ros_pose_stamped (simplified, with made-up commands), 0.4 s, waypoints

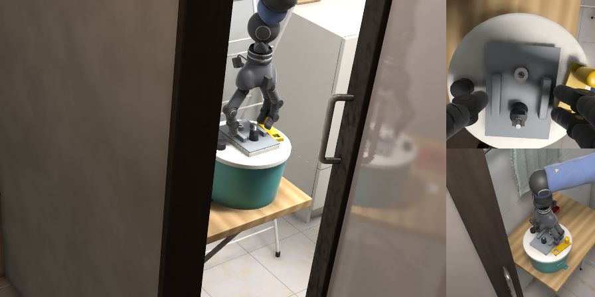R 778 -294 199, 0 -3 -100, -98 -19 1, 80, tips 0 -52 177, 15 51 178, -15 51 178. Base. Camera 1647 1128 1083, -42 -75 -50, -89 44 10
pose: {position: {x: 0.7784, y: -0.2938, z: 0.1988}, orientation: {x: 0.772, y: -0.636, z: 0.007, w: 0.013}}
gripper: {position: 0.0798}
thumb: {thumb_x: 0.0000, thumb_y: -0.0516, thumb_z: 0.1765}
index: {index_x: 0.0152, index_y: 0.0507, index_z: 0.1783}
middle: {middle_x: -0.0152, middle_y: 0.0507, middle_z: 0.1782}
base: {forward: 0.0000, left: 0.0000, turn_left: 0.000}

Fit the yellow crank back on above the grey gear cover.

pose: {position: {x: 0.7488, y: -0.3057, z: 0.2501}, orientation: {x: 0.821, y: -0.549, z: 0.139, w: 0.067}}
gripper: {position: 0.0873}
thumb: {thumb_x: 0.0000, thumb_y: -0.0553, thumb_z: 0.1765}
index: {index_x: 0.0152, index_y: 0.0533, index_z: 0.1783}
middle: {middle_x: -0.0152, middle_y: 0.0533, middle_z: 0.1782}
base: {forward: 0.0000, left: 0.0001, turn_left: 0.000}
